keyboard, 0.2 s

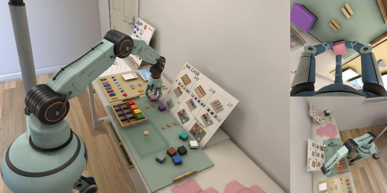R 88 796 1095, -1 100 1, -66 -1 75, 39, tips 0 -27 148, 24 14 147, -24 14 148. Base. Camera 836, 2 59 81, 100 -4 0

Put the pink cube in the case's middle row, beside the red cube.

> r3 x16 thumb 0 6 -3 index -6 -3 -3 middle 7 -4 -4
